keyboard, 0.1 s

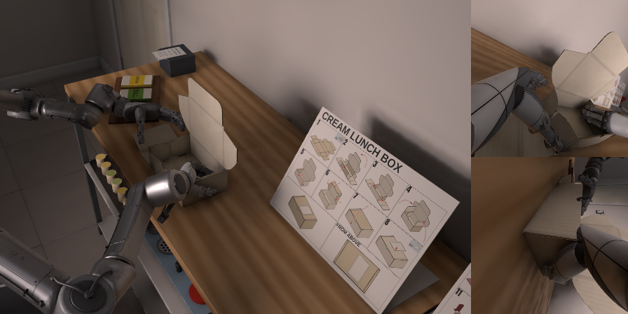R -62 894 1035, 73 61 32, -41 1 91, 11, tips 17 38 133, 24 62 134, 7 67 134, -11 63 131. L -220 845 1235, 50 34 -79, -84 0 -54, 104, tips 8 15 131, 25 -121 128, 6 -125 126, -11 -126 124. Base. Camera 920, 0 60 80, 100 0 0

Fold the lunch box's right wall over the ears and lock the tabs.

R> x11 L> a6 r13 w4 i1 e2 l1 thumb 1 -3 2 index 0 4 3 middle 0 3 2 ring 0 4 3
